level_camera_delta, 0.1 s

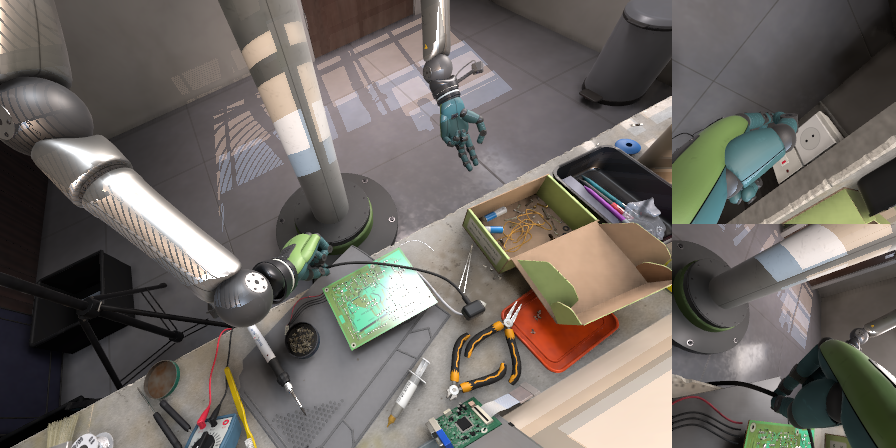R -122 540 237, 45 89 5, -9 0 100, 0, tips 15 42 124, 17 51 126, 7 45 63, -10 42 56, -22 42 51. L 256 596 569, 32 -6 -95, -3 -100 5, 31, tips 49 -85 79, 24 -129 112, 4 -133 118, -9 -31 78, -18 -33 72. Camera 1150, -15 84 52, 98 18 0

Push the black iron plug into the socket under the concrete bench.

R500500500t504531484i506469483m500500500r500500500l500500500 L500500500500500500499t500499501i501500499m500500500r500500499l500500501
